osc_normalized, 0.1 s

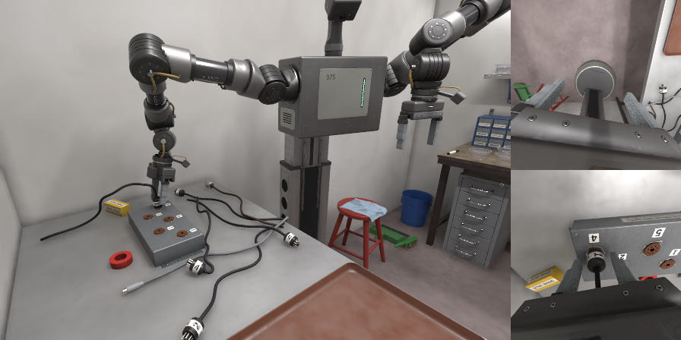R 4 -662 882, 12 -24 -96, 90 43 0, 52. L 379 78 1090, 0 0 -100, 0 -100 0, 110. Base. Camera 955 -633 1283, -89 32 -32, 34 94 -2

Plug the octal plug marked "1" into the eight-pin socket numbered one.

[0.000, -0.002, -0.007, 0.000, 0.000, 0.000, 0.05, 0.000, 0.000, 0.000, 0.000, 0.000, 0.000, -1.00, 0.000, 0.000, 0.000]
